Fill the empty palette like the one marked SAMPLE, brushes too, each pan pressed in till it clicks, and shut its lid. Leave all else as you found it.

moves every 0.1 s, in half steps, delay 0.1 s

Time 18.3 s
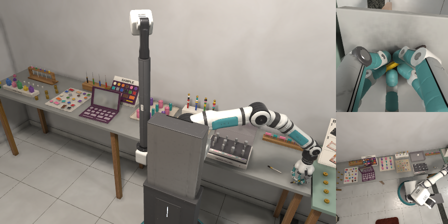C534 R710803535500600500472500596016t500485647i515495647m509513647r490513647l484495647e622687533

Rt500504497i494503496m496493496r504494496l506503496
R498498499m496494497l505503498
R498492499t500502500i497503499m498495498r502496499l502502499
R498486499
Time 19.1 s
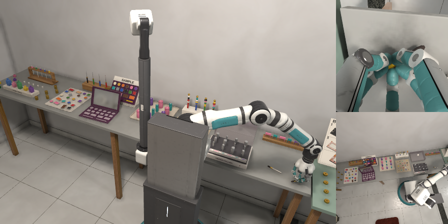C534 R710800535500600500472500596011t500488646i511495646m507512646r493512646l488494645e622685533

Rl499502502
R498498499m501498500
Rr500498500l500502500
R498494499i500502500
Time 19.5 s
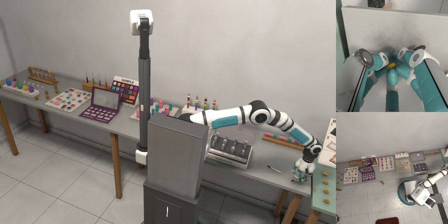C534 R709799535500600500472500596013t500486647i513495647m508512647r492512647l487495648e621685533

R498480500l500503499
R493464504m500497499
R478448512i500503500r500497499
R459440525500502500500
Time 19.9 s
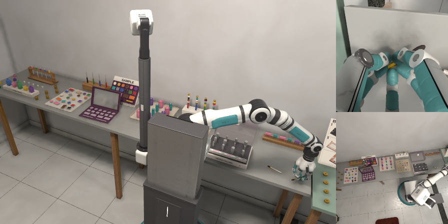C534 R709795535500600500472500596013t500486647i513495647m509512647r492512647l487495647e619679534

R429444545500504500500
R402456560500504500500i500503499m499496498r500496499l501503499
R389464567500506500500
R387464568500506502500
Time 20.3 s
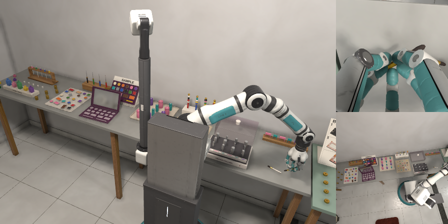C534 R695785544501600500474500596013t500486647i513495647m509512647r492512647l487495647e611663538

R387464566500506502500r501496498
R389466565500506502500i499503499m499495498r501495498
R387466566500506502500l501504499
R386466564500508502500i499504499m498495497r501495497l501504498
